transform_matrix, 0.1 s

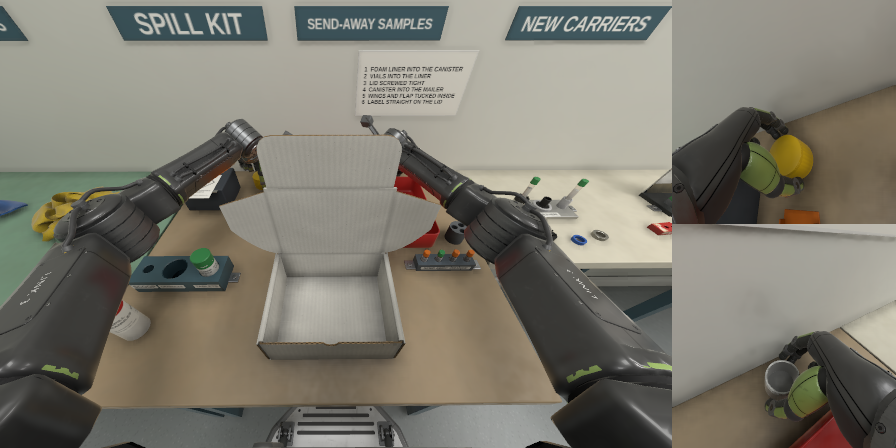R 754 -144 844, 36 29 -89, 64 -77 0, 60, tips 15 9 124, 24 84 125, 6 84 125, -10 40 66, -22 39 60. L 720 235 849, 9 4 -100, -93 -34 -10, 67, tips 15 -6 124, 24 -88 126, 6 -88 125, -10 -40 66, -21 -39 60. Base. Head 0 46. Camera 105 0 1275, 69 0 -72, 0 -100 0
right matrix: 0.682 0.639 0.355 0.754 0.569 -0.769 0.290 -0.144 0.459 0.004 -0.889 0.844; gripper: 0.060; thumb: 0.015 0.009 0.124; index: 0.024 0.084 0.125; middle: 0.006 0.084 0.125; ring: -0.010 0.040 0.066; little: -0.022 0.039 0.060
left matrix: 0.343 -0.935 0.090 0.720 -0.939 -0.341 0.035 0.235 -0.003 -0.096 -0.995 0.849; gripper: 0.067; thumb: 0.015 -0.006 0.124; index: 0.024 -0.088 0.126; middle: 0.006 -0.088 0.125; ring: -0.010 -0.040 0.066; little: -0.021 -0.039 0.060
base: 0.000 0.000 0.000
head: -0.001 0.804

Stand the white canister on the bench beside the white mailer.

right matrix: 0.682 0.639 0.356 0.754 0.569 -0.769 0.291 -0.144 0.459 0.004 -0.888 0.844; gripper: 0.061; index: 0.024 0.085 0.125; ring: -0.010 0.040 0.067
left matrix: 0.344 -0.935 0.090 0.720 -0.939 -0.342 0.037 0.235 -0.004 -0.097 -0.995 0.849; ring: -0.010 -0.041 0.066; little: -0.021 -0.039 0.059
